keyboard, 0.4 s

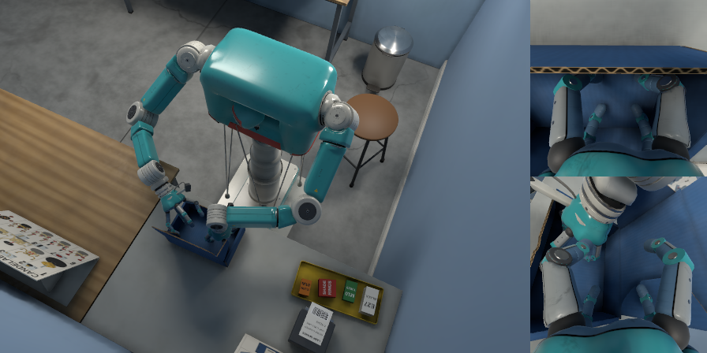R -233 1291 449, 58 47 -66, -76 0 -66, 89, tips 0 -52 123, 51 0 123, 0 51 124, -53 0 123. L -130 1420 443, -1 100 0, 93 1 37, 60, tips 0 37 123, 37 0 123, 0 -36 123, -37 0 123. Base. Camera 1435, 2 90 44, 100 -2 0

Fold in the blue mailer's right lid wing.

R> a1 r6 w82 i3 e1 x11 thumb 0 11 0 index -10 0 0 middle 0 -10 0 ring 11 0 0 L> thumb 0 -1 0
